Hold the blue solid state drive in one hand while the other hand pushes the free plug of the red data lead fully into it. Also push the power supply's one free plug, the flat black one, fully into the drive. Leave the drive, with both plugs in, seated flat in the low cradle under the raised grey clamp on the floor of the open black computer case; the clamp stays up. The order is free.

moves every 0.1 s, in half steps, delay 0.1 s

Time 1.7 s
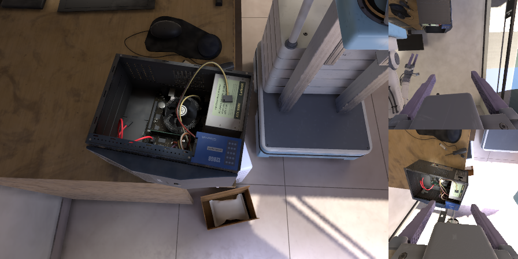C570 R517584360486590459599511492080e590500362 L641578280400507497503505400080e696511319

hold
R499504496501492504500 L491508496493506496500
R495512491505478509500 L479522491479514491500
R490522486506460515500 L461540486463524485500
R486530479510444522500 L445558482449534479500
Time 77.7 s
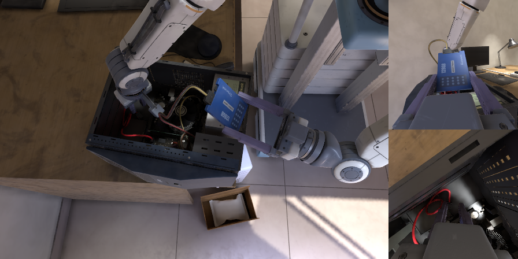C570 R451671331482598513574505567021e517561339 L513623307408484537537498593069e617583313

R493508489521496509500
R494510493519496507500
R493514496514496507500
R494514500
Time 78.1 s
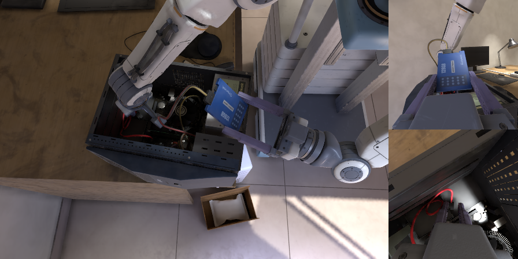C570 R451672330478595522573501568021e518564334 L513623307408484537537498593069e617583313

R496514501
hold
R498504501
hold
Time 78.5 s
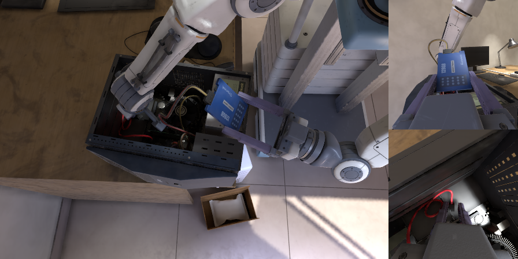C570 R450674330476594524572500569021e518567333 L513623307408484537537498593069e617583313

hold
hold
R498506501502492499500
R494512500502484499500
R494514500502480499500
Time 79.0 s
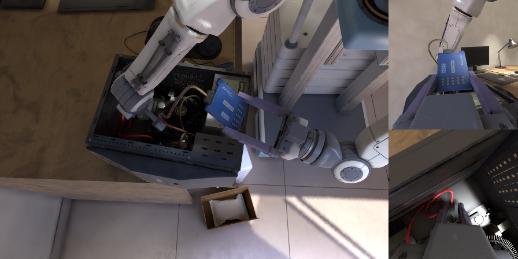C570 R450675330476594524571500570021e518567333 L513623307408484537537498593069e617583313

R494514500500482500500
hold
hold
hold
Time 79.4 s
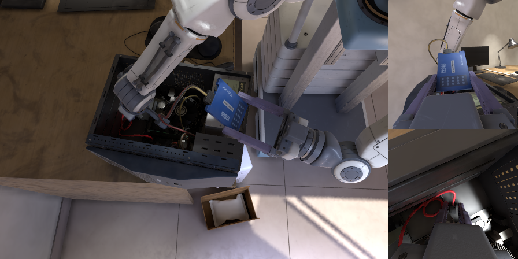C570 R449677330474594522564500577021e517568334 L513623307408484537537498593069e617583313

hold
R498500501
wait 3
R500500500500500500479
hold
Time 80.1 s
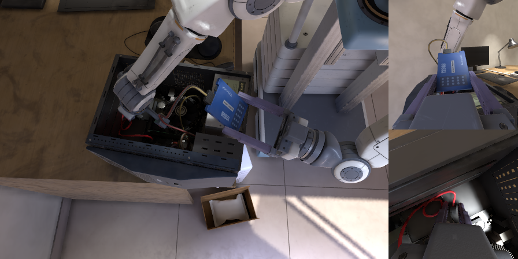C570 R448677330474594522564500577021e517568334 L513623307408484537537498593069e617583313

hold
hold
R500500500
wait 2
R502502501497500497500
R503504503494500491500
R505506503491500488500
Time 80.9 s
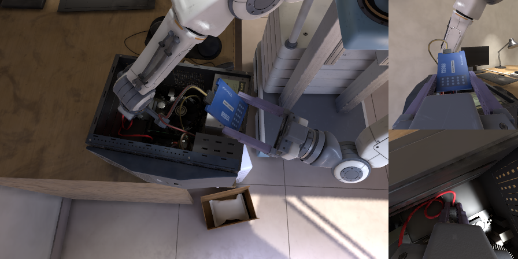C570 R448677330475594522564500577013e517568334 L513623307408484537537498593069e617583313

R505508505488500487500
R507510504488500487500
R507510502491500488500
R507510502491500490500
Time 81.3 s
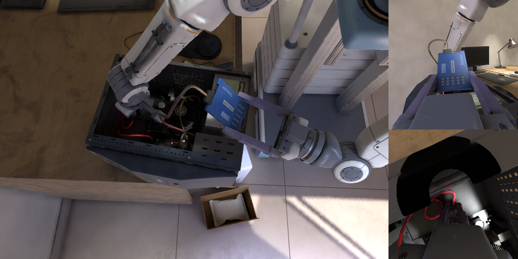C570 R449677330481597516564500577013e516569337 L513623307408484537537498593069e617583313

R507508502494500491500
hold
hold
hold
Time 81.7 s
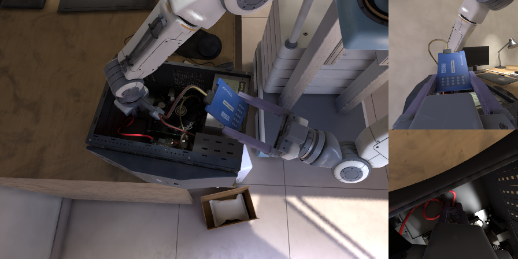C570 R449678331485598512564500577013e515571338 L513623307408484537537498593069e617583313

hold
hold
R502506501
R502508501
hold
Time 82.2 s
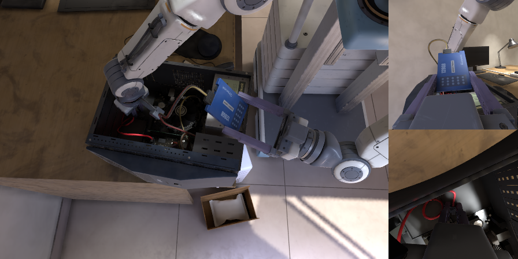C570 R450678331485598512564500577013e515571339 L513623307408484537537498593069e617583313

R502508501
R502508501
hold
hold
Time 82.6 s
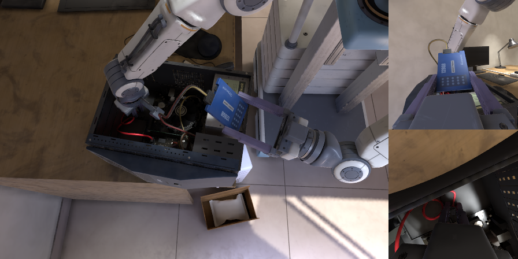C570 R450679331485598512564500577013e515571339 L513623307408484537537498593069e617583313

R504490501499500498500
R508472500499500496500
R510444499497502495500
R511420501497502495500
R511402503
